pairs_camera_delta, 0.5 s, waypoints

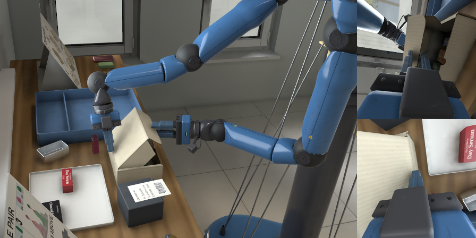R -231 97 1434, 14 97 20, -96 18 -23, 0. L -80 35 1454, -100 -2 5, 1 84 54, 22. Base. Camera 925, 7 -86 -51

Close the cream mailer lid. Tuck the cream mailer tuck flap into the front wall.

R: position x=+1 y=+1 z=+1 rotation rx=-0.3 ry=-0.1 rz=+0.2 | L: position x=-3 y=+15 z=+8 rotation rx=+5.4 ry=+10.3 rz=-16.3 grip=-1
